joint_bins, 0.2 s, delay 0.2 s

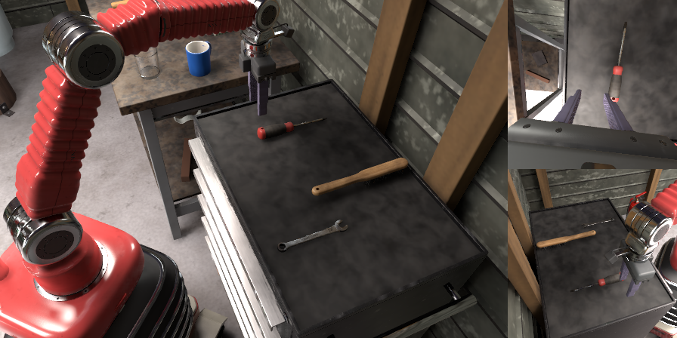R joints 27 25 79 0 75 21, 561 -276 69, 1 -1 -100, -74 -68 0, 54. Camera -273 -611 806, 61 26 -75, 38 -92 0

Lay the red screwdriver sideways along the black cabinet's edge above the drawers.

135 129 127 128 128 121 108
